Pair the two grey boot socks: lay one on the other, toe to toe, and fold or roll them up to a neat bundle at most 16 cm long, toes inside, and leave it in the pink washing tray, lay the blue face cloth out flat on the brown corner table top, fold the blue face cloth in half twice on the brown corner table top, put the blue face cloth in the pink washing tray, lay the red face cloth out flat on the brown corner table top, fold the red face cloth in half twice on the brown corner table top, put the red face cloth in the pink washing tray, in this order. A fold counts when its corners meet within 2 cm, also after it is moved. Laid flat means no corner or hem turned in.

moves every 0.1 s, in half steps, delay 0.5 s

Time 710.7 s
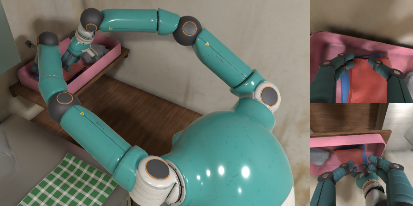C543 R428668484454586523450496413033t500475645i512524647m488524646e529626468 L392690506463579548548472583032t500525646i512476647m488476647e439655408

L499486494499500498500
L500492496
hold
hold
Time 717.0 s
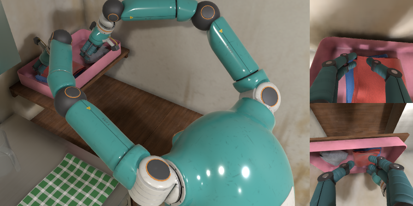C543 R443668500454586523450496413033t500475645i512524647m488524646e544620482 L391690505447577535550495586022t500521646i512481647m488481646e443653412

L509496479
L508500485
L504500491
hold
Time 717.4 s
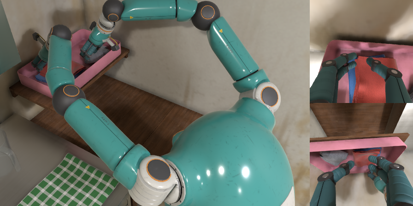C543 R443668500454586523450496413033t500475645i512524647m488524646e544620482 L393685502447577535550495586022t500521646i512481647m488481646e442650409

L500500500
hold
Rt500495500i500504500m500505500 L502498499t500504500i500496500m500496500
R505496502t500487500i500513500m500513500 L509482491501500497500t500512500i500487500m500487500
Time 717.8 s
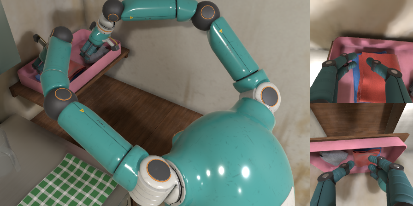C543 R443668500454586523450496413033t500475645i512524647m488524646e544620482 L394684499446577535550495586022t500521646i512481647m488481646e439648405

R513492502t500487500i500513500m500513500 L516464480501500493500t500518500i500482500m500481500
R519488501m500510500 L526448468501502490500
R521488500 L533444460502502487500m500491500
R517486493 L540448451501502486500i500496500
R512488484 L544458447500502487500
R509486479 L547464443498502488500
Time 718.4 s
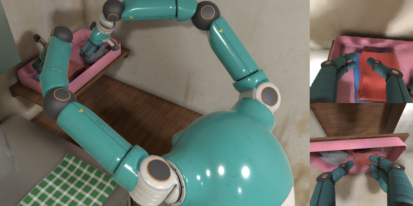C543 R443668500454586523450496413041t500470645i512528647m488528647e544620482 L395683498447577536550495586030t500524646i512477647m488477646e438647403

R508484477 L548468442498502488500
R508486477 L548470442498502488500
R508488477 L547470443496500488500
R507488478 L541474449496500488500
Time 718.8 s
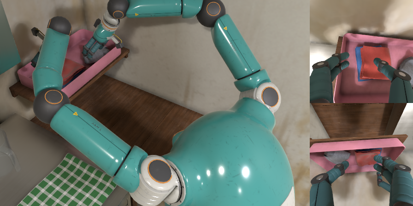C543 R447665499454586523450496413059t500461645i512537647m488538647e549616483 L404670488456581537551488585059t500539646i512463647m488463647e435639391

R504490482 L536476458499502489500
R504492486 L529482466498502492500
R503494489 L521488475497500495500
L511494487498500496500
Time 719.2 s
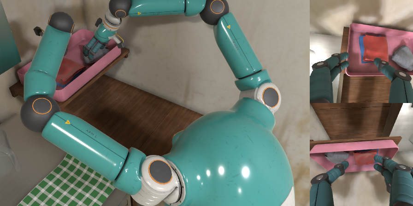C543 R449662495454586523450496413060t500461645i512537647m488538647e550614482 L413664476462585537551485585059t500539646i512462647m488463647e433636383

hold
hold
R500500500 L500500500
hold
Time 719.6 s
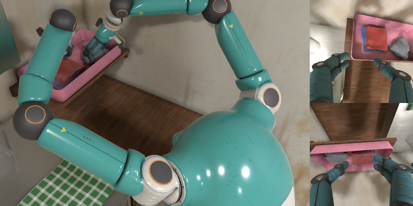C543 R450659490454586523450496413060t500461645i512537647m488538647e551612480 L422659466469588536550483585059t500539646i512462647m488463647e432634375

hold
hold
hold
hold
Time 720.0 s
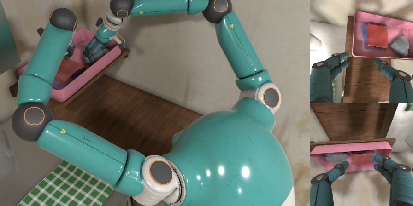C543 R450659490454586523450496413060t500461645i512537647m488538647e552612480 L423658465470589536550483585059t500539646i512462647m488463647e432633374

hold
hold
hold
hold
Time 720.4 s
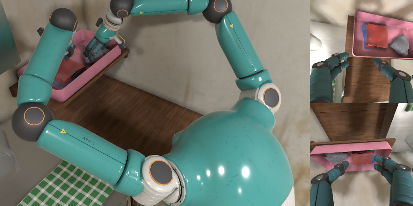C543 R450659490454586523450496413060t500461645i512537647m488538647e552612480 L423658465470589536550483585059t500539646i512462647m488463647e432633374

hold
hold
hold
hold
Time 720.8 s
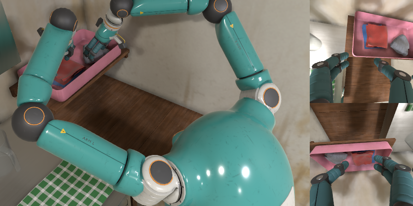C543 R450659490454586523450496413060t500461645i512537647m488538647e552612480 L423658465470589536550483585059t500539646i512462647m488463647e432633374

done
